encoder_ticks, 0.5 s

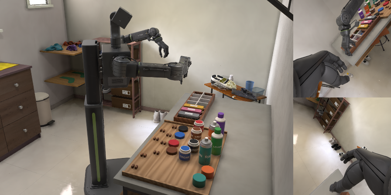R joints 83 5 -88 72 91 -52 -12, 528 153 122, 0 1 -100, 23 97 1, 66, tips 12 0 105, 20 78 105, 6 79 106, -8 34 56, -18 33 50. L joints 141 87 -122 115 -69 70 163, 429 333 273, 0 -1 -100, -71 71 -1, 15, tips 13 -25 105, 20 -53 105, 5 -54 105, -9 -34 55, -18 -33 50. Torso joints 682. Base. Camera -16 -1639 734, 15 92 -37, 99 -16 0
2997,2102,1042,2870,3078,1457,1910,66,12,0,105,20,78,105,6,79,106,-8,34,56,-18,33,50,3658,3037,656,3352,1262,2848,3905,15,13,-25,105,20,-53,105,5,-54,105,-9,-34,55,-18,-33,50,682,0,0,2048

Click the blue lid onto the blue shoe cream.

3031,2421,983,3263,2907,1487,2237,67,12,-1,105,20,79,105,6,79,106,-8,34,56,-17,33,50,3658,3038,657,3351,1262,2849,3904,15,12,-25,104,20,-53,105,5,-54,105,-9,-34,55,-18,-33,50,681,0,0,2048
